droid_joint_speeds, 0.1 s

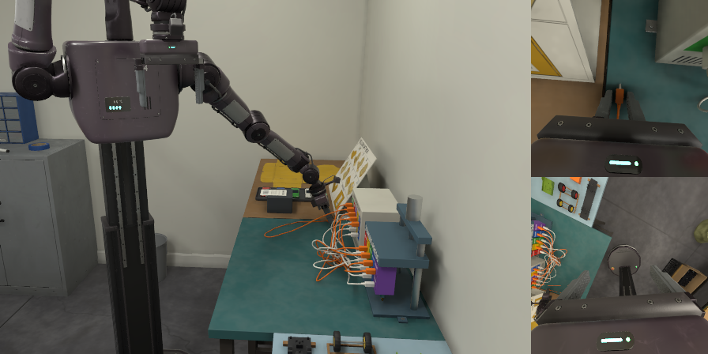R joints 161 -5 -137 92 -27 69 -162, 443 37 591, 0 0 -100, 0 -100 0, 110. L joints -22 42 84 13 -38 -21 4, 5 786 17, 22 35 -91, 85 -52 0, 26. Torso joints 921. Base. Camera 1366 -211 706, -85 44 -29, 45 89 0

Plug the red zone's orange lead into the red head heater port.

[-0.01, -0.01, 0.00, -0.02, 0.00, 0.01, 0.00, 0.00, 0.04, 0.08, 0.02, -0.17, 0.05, 0.03, -0.10, 0.77, 0.000, 0.000, 0.000, 0.00]
